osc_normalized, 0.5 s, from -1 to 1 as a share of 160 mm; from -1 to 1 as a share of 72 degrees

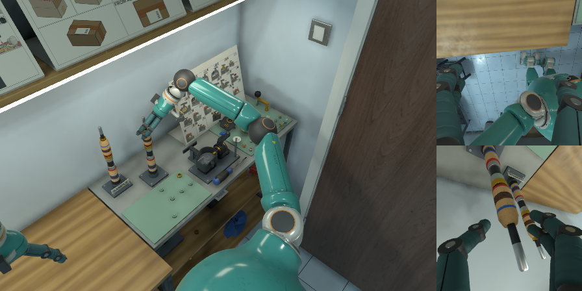R 679 -162 256, 31 55 -77, -68 70 22, 56, tips 0 -37 149, 12 38 150, -12 35 150. L 293 328 396, 0 0 -100, 0 -100 0, 126, tips 0 75 145, 12 -74 147, -12 -74 147. Base. Camera -176 228 1058, 55 -46 -70, -64 -77 1

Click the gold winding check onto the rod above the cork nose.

[0.000, 0.000, 0.000, 0.000, 0.000, 0.000, -1.00, 0.000, -0.125, -0.027, 0.000, 0.103, -0.019, 0.000, 0.125, -0.021, 0.000, 0.000, 0.000, 0.000, 0.000, 0.000, -1.00, 0.000, 0.000, 0.000, 0.000, 0.000, 0.000, 0.000, 0.000, 0.000, 0.000, 0.000, 0.000]
